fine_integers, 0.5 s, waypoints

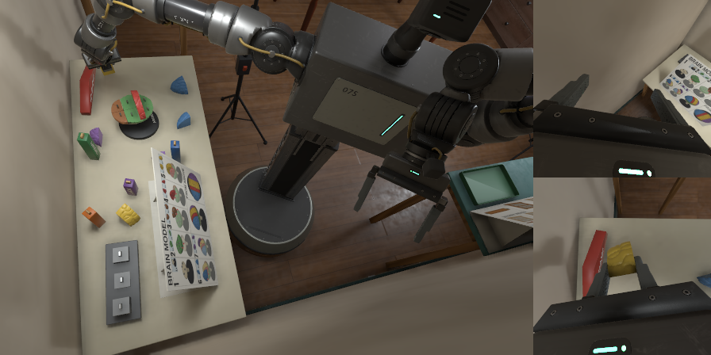R -40 -847 945, -39 -32 -86, -69 72 5, 42. L 413 59 1430, 71 0 -70, -31 -90 -32, 110. Base. Camera 661 -237 1955, -43 8 -90, -27 94 21
-4005,-84685,94501,10027,-24295,2000,4211,41262,5900,143037,-26752,6252,-11120,11000,0,0,0

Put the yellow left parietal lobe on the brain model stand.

1498,-80042,103737,9928,-24011,598,3215,41283,5892,143026,-26760,6258,-11118,11000,3,1,3
